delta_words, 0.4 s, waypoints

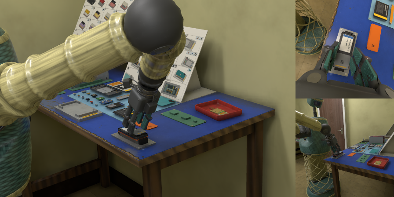R -74 579 1472, -30 87 40, 80 0 60, 40. Base. Camera 645, -2 32 95, 100 6 0

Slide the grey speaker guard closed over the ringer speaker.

R down 7 near 1 tipaway 0 close 6 B500500500
